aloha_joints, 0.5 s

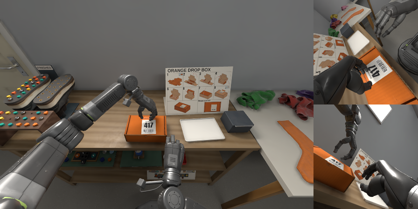R joints 3 20 -64 121 105 77 -105, 370 -61 893, 78 -13 -62, 61 -9 79, 17, tips 15 31 124, 23 63 125, 7 63 126, -10 40 66, -21 39 59. L joints 64 19 -55 73 78 -86 -48, 513 57 906, -2 16 -99, 4 99 16, 31, tips 15 -24 124, 21 -69 126, 4 -70 125, -12 -70 122, -27 -72 109. Torso joints 312. Base. Head 0 42. Camera 88 0 1408, 73 0 -69, 0 -100 0
[1.115, 0.328, -0.963, 1.268, 1.370, -1.505, -0.836, 0.32, 0.015, -0.024, 0.124, 0.021, -0.069, 0.126, 0.004, -0.070, 0.125, -0.012, -0.070, 0.122, -0.027, -0.072, 0.109, 0.052, 0.341, -1.110, 2.118, 1.826, 1.343, -1.840, 0.18, 0.015, 0.031, 0.124, 0.023, 0.063, 0.125, 0.007, 0.063, 0.126, -0.010, 0.040, 0.066, -0.021, 0.039, 0.059, 0.312, 0.000, 0.000, 0.000, 0.002, 0.731]

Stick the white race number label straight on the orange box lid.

[1.115, 0.328, -0.963, 1.268, 1.370, -1.504, -0.836, 0.32, 0.015, -0.024, 0.124, 0.021, -0.070, 0.126, 0.004, -0.069, 0.126, -0.012, -0.070, 0.122, -0.027, -0.072, 0.109, 0.025, 0.540, -0.995, 2.370, 1.964, 1.336, -1.916, 0.18, 0.015, 0.031, 0.124, 0.023, 0.063, 0.125, 0.006, 0.063, 0.125, -0.010, 0.040, 0.066, -0.022, 0.039, 0.059, 0.312, 0.000, 0.000, 0.000, 0.002, 0.731]
